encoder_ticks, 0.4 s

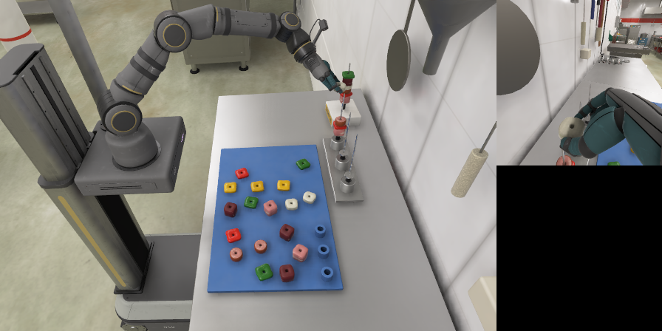R joints -29 41 -13 66 132 -61 -35, 666 70 247, 68 0 -73, -1 -100 0, 18, tips 13 18 104, 13 60 105, 5 37 56. Torso joints 577. Base. Camera 463 -767 794, -6 70 -71, 100 1 -7
1723,2510,1896,2794,3551,1360,1648,18,13,18,104,13,60,105,5,37,56,577,0,0,2048

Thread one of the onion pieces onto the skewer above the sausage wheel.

1744,2570,1904,2733,3555,1366,1646,3,14,23,103,13,56,104,5,37,57,577,0,0,2048
